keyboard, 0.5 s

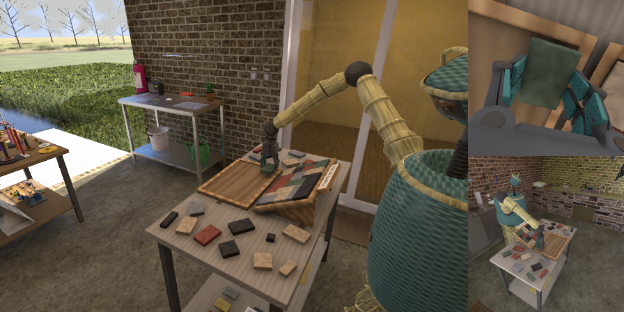R 196 696 1314, 0 100 0, 85 0 -53, 65. Base. Camera 756, -1 43 90, 100 1 0

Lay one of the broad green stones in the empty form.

> d7 f17 x10
